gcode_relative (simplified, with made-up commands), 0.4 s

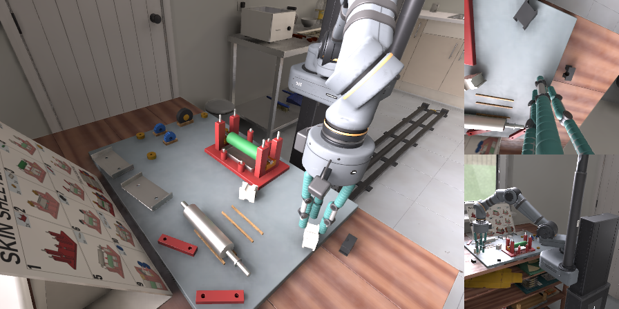R 562 338 58, 1 1 -100, -86 51 0, 28. Base. Camera 914 474 467, -54 -60 -60, -76 65 3

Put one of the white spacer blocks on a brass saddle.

G91 G1 X-19.4 Y-39.1 Z59.9 A-0.3 B0.1 C-5.9 S17.0
